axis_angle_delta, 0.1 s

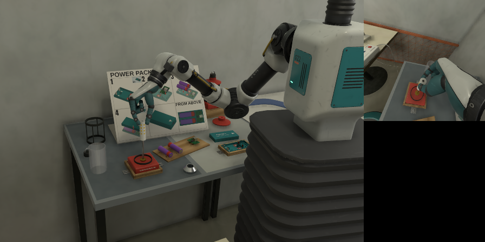R 478 -244 189, -3 40 -92, 100 8 0, 6, tips 15 31 124, 16 59 125, 7 45 63, -10 43 56, -22 42 51. Base. Camera 552 778 658, -18 -89 -41, -98 18 4

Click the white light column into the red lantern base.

position: 0.0 0.0 -4.0; gripper: 0.0; thumb: 0.1 1.2 -0.3; index: 0.1 -1.1 -0.3; middle: 0.0 -0.1 0.0; ring: 0.0 -0.1 0.0; little: 0.0 0.0 0.0
base: 0.0 0.0 0.0
